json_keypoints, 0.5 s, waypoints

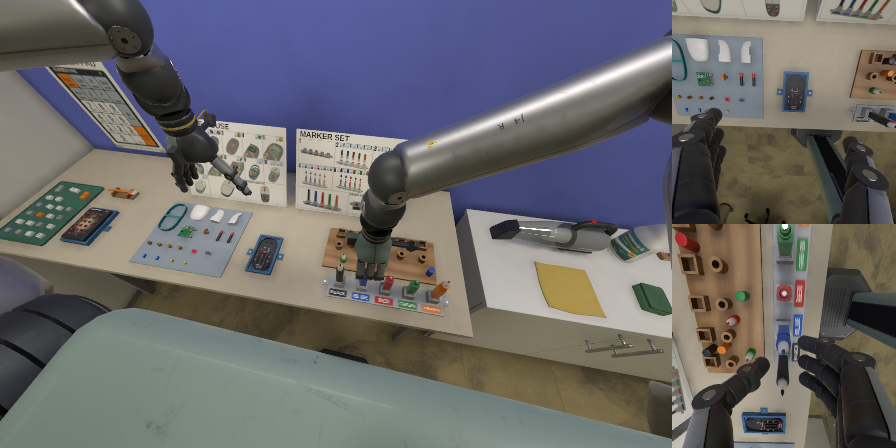R 393 -10 177, 1 0 -100, -99 -13 -1, 31, tips 0 -25 145, 23 24 147, 0 23 147, -23 23 146. L 447 378 329, 0 0 -100, 0 -100 0, 126, tips 0 76 145, 23 -74 147, 0 -74 147, -23 -74 147. Base. Camera 126 17 709, 57 12 -81, 21 -98 0
{"right": {"points": [392.7, -10.1, 297.3, 418.5, -7.0, 177.5, 368.2, -13.7, 177.2], "thumb": [0.0, -25.1, 144.8], "index": [23.0, 23.6, 146.5], "middle": [0.0, 23.3, 146.6], "ring": [-23.0, 23.3, 146.3]}, "left": {"points": [446.6, 377.8, 448.9, 446.8, 305.2, 328.6, 446.9, 451.3, 329.2], "thumb": [0.0, 75.7, 144.9], "index": [23.0, -74.0, 146.6], "middle": [0.0, -74.0, 146.6], "ring": [-23.0, -74.0, 146.6]}, "base": [0.0, 0.0, 0.000]}

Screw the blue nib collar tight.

{"right": {"points": [395.4, -10.7, 243.2, 421.0, -7.9, 123.3, 370.6, -14.6, 123.1], "thumb": [0.0, -24.9, 144.8], "index": [23.0, 23.7, 146.5], "middle": [0.0, 24.0, 146.5], "ring": [-23.0, 23.4, 146.2]}, "left": {"points": [446.7, 377.8, 449.0, 446.9, 305.2, 328.7, 446.9, 451.3, 329.2]}, "base": [0.1, 0.2, 0.000]}
